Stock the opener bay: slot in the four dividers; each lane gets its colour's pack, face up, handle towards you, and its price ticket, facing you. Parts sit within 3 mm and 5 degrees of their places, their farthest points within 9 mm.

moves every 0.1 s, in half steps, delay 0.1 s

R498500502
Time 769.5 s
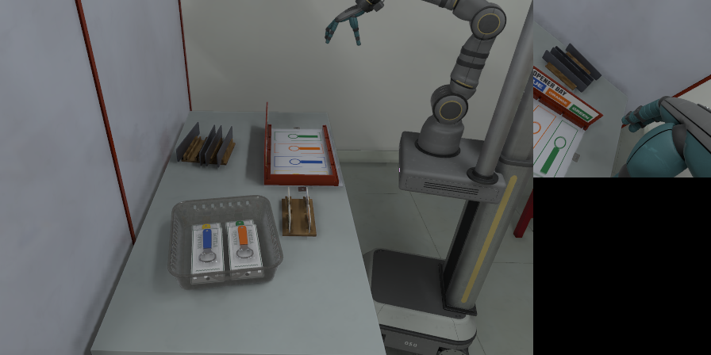C534 R566594587500600500404500527081t513490603i518589604m503590605e661571557

B504501503
B514503511
B529507521
B543511531
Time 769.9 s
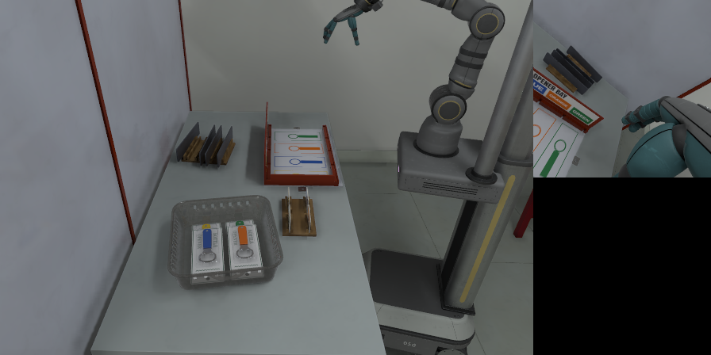C534 R562594585499600500403499525081t513490603i518589604m503590605e659571557

R492502501 B554515539
B560517544
B562517546
B560516545
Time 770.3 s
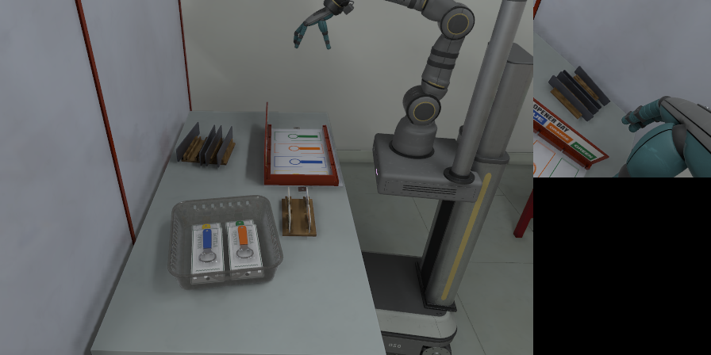C534 R536594573500600500401500514081t513490603i518589604m503590605e638571556

B555515541
B546512535
B534509526
B519505514
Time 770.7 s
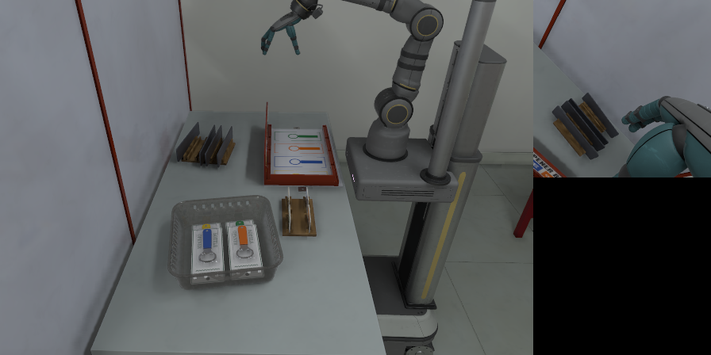C534 R513595558500600500400500503081t513490603i518589604m503590605e615571553

hold
hold
hold
hold
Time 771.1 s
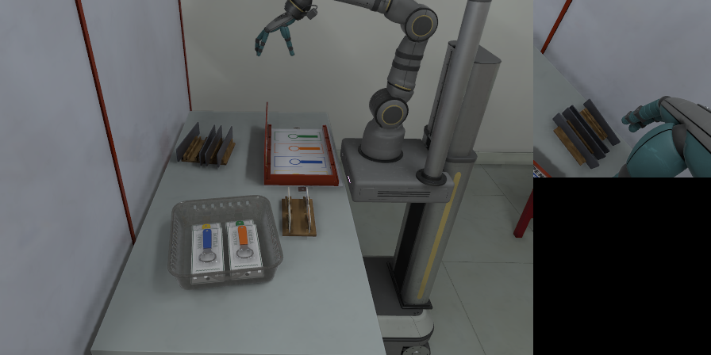C534 R511594556500600500400500502081t513490603i518589604m503590605e611571552

hold
hold
Ri501500500
Rm501500500
Ri502500500m502500500
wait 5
R482512504t500505501i500492501m500494500
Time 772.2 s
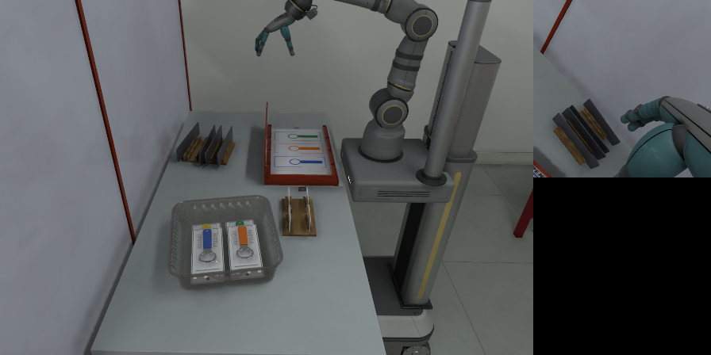C534 R510594556500600500400500502081t513490603i520589604m505590605e611571552

R465528507500502500500t500511501i500486501m500489500
R431554514500506502500t500512501i500486501m500488500
R403576519500508502500t500512500i500489500m500488500
R382594523500510504500t500511500i500489500m500488500
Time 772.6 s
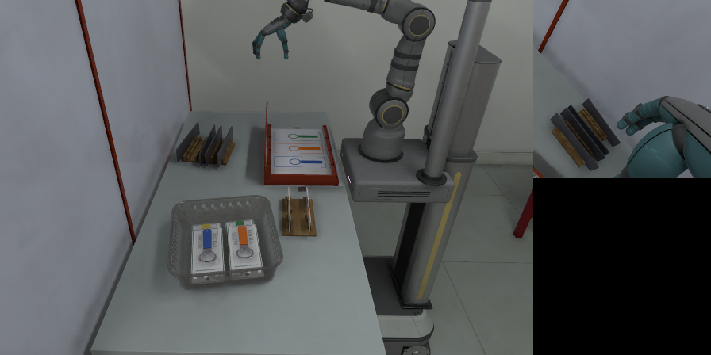C534 R506598557500600500400500502067t513499605i520576606m505580605e608571552

R370604524500510504500t500512500i500490500m500488500
R366608524501510506500t500512500i500489500m500488500
R364610525501510506500t500511500i500488500m500488500
R364610525501510506500t500510500i500494500m500488500
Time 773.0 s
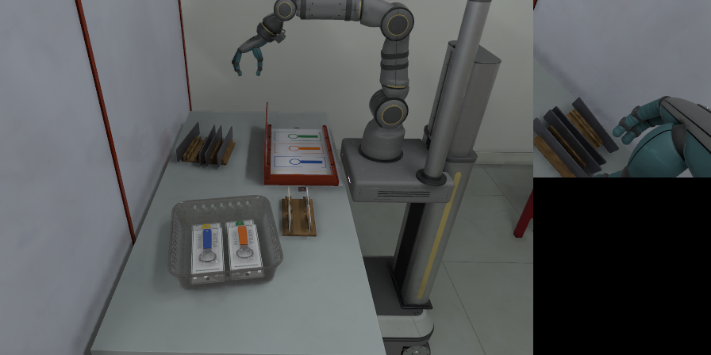C534 R487613560499600500400498508040t513512605i520564606m505566605e592571552

R364610525501510506500t500510500i500493500m500495500
R368610524501510506500t500503500m500495500
R372610524501510506500t500504500
R377610521501510506500t500506498i500496498m500495498
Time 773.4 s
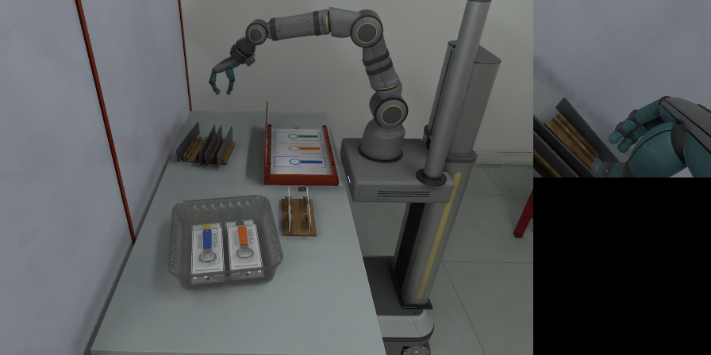C534 R466629564497600501401496513020t513523605i520555606m505556605e572577553

R385610521500508504500t500502500i500499500m500499500
R395612520500508504500t500501500
R409610516500506504500
R433598512500506504500
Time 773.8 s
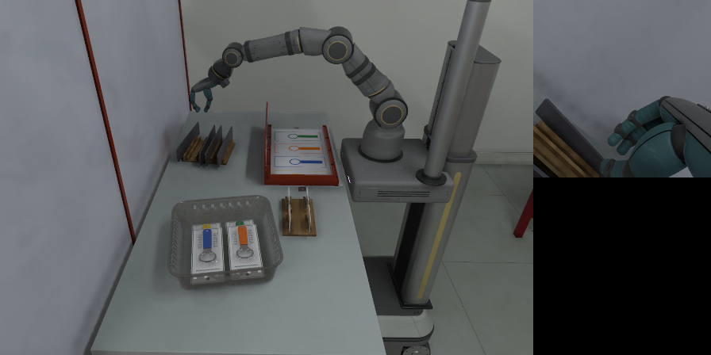C534 R448647567495600501402495518014t513526604i520552605m505553605e553590554

R457580508
R476552506
hold
hold
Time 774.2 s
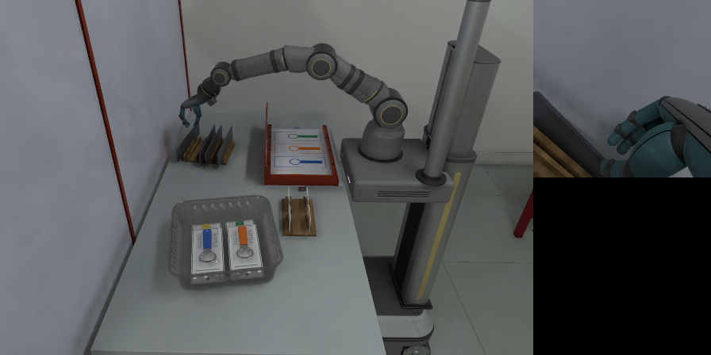C534 R439661569494600502402494520015t513526604i520553606m505553605e545601554

hold
hold
R494508501
R488516501
R484524503
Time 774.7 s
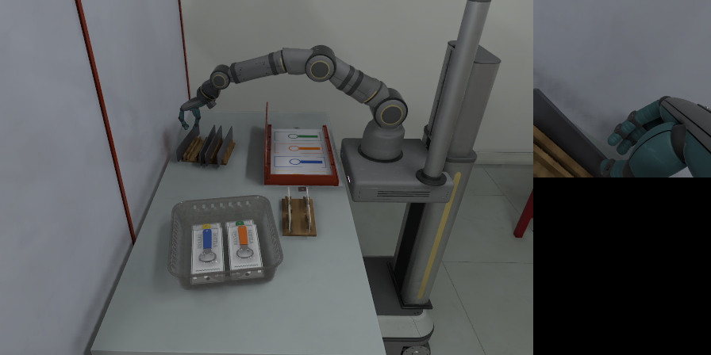C534 R439662569493600502402493520015t513526604i520553606m505553605e544602555

R482528504
R486530503
R492532501
R496534500500502502500
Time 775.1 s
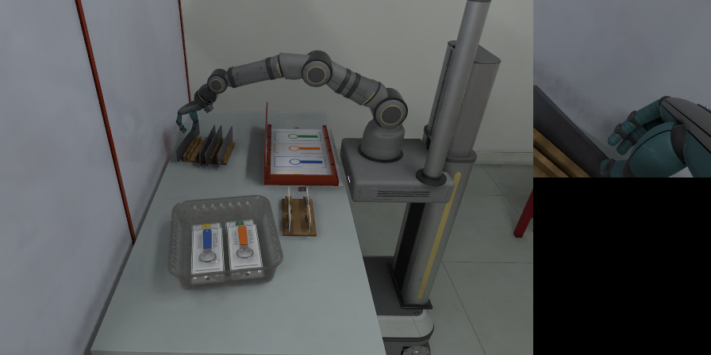C534 R436666570494600502402493520015t513526604i520553606m505553605e541607555

R500534500t500503500i500496500m500497500
R500526502t500505500i500493500m500495500
R500516502m500494500
Rt500505500i500493499m500494500
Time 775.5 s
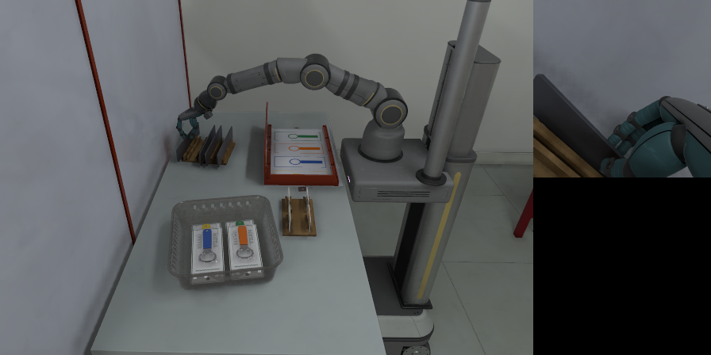C534 R435671569493600502402493521010t513528605i520550606m505551606e540608555

Rt500505500i500494499m500494500
Rm500494500
Rt500503499i499498499m500499499
Rt501508497i498496498m500498498
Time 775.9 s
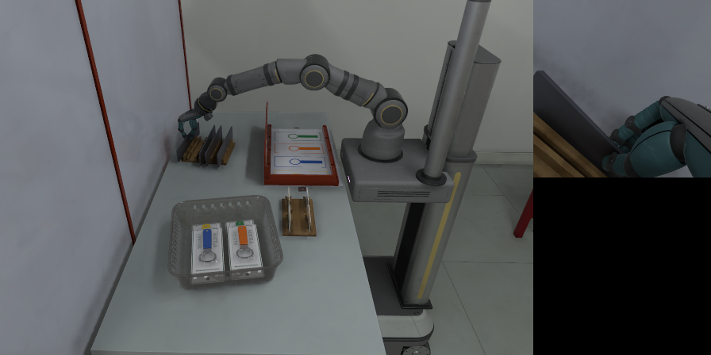C534 R435672570493600502403493521001t513531605i521544606m505545606e540609555

R500500500t501509496
R500488500t501510497i499494499m500496498
R500470500
R508438503500496500500
